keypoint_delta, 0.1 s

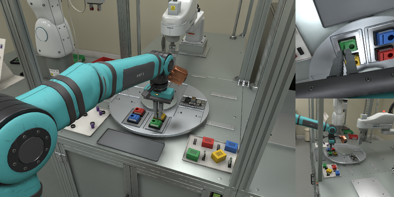R 41 542 730, -1 100 -2, -92 0 38, 8. Base. Camera 647, 0 54 84, 100 0 0

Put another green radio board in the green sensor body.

R501508505489499490503499484 B500500500
